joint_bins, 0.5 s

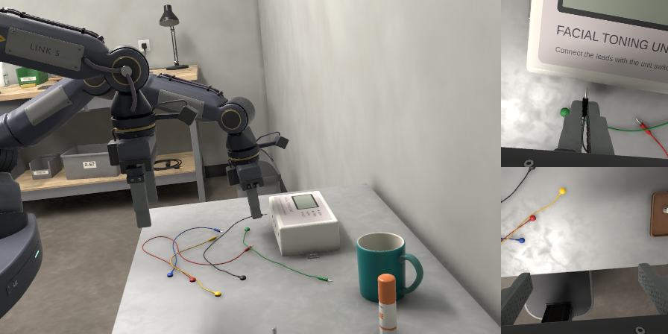R joints -19 23 -17 91 -15 69 8, 474 -226 195, 0 0 -100, 0 -100 0, 110. L joints -14 68 -3 46 -20 67 25, 664 74 50, 9 1 -100, 8 -100 0, 5. Torso joints 475. Camera 605 -1104 491, 5 96 -27, 99 -8 -10

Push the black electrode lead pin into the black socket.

128 128 128 128 128 128 128 255 131 133 132 119 128 132 113 1 128
